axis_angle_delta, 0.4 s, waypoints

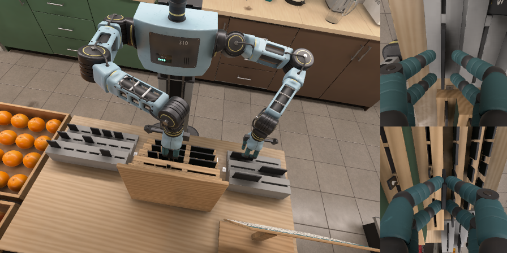R 495 44 1080, -1 -1 -100, -100 7 1, 0, tips 19 -7 131, 19 10 132, -19 8 131, -19 -9 131. L 370 380 915, 0 0 -100, 100 -6 0, 19, tips 19 18 131, 19 -18 131, -19 -17 131, -19 18 131. Base. Camera 858 76 1754, -58 3 -82, -8 99 9

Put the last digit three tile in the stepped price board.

right position: 1.9 2.4 -2.0; rotation: 0.44 -0.90 -0.04 0.8; gripper: 0.0; thumb: 0.0 1.4 -0.7; index: 0.0 -2.2 -1.1; middle: 0.0 -1.8 -0.9; ring: 0.0 1.8 -0.9
left position: 0.0 0.0 0.0; gripper: 1.9; thumb: 0.0 0.0 0.0; index: 0.0 0.0 0.0; middle: 0.0 0.0 0.0; ring: 0.0 0.0 0.0
base: 0.0 0.0 0.0
